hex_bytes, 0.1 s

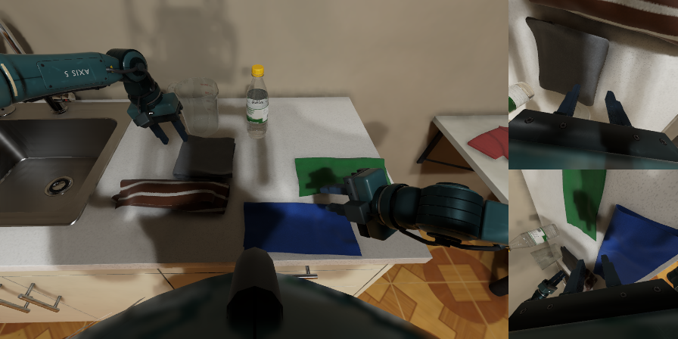R 156 408 288, -44 68 58, 33 73 -60, 30. L -214 423 496, 20 98 9, -98 20 3, 47. Base. Head 0 48. Camera 1407, 0 74 67, 100 0 0

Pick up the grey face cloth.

800800800800800800BA68077E68607C480D803935800800800800800
